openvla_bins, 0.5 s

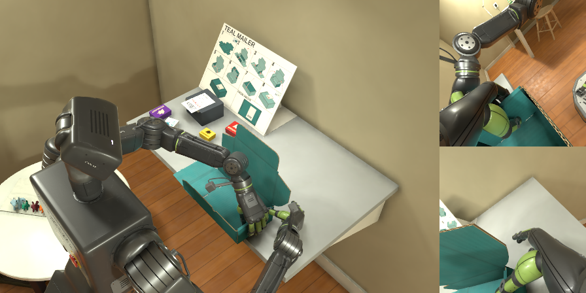R 192 198 1483, -47 -30 83, 88 -3 48, 96, tips 15 -12 123, 24 106 124, 6 107 125, -10 40 66, -22 39 60. L 90 260 1466, 0 70 71, -51 -61 61, 18, tips 16 -31 123, 21 -65 125, 4 -63 125, -13 -62 121, -28 -60 109. Base. Camera 2047, -1 -71 -70

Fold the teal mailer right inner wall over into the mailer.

128 128 128 128 128 128 255 128 128 128 128 128 128 128 128 128 128 128 128 128 128 128 128 128 128 128 128 128 70 126 152 136 128 110 133 128 117 131 128 124 128 128 125 128 128 128 128
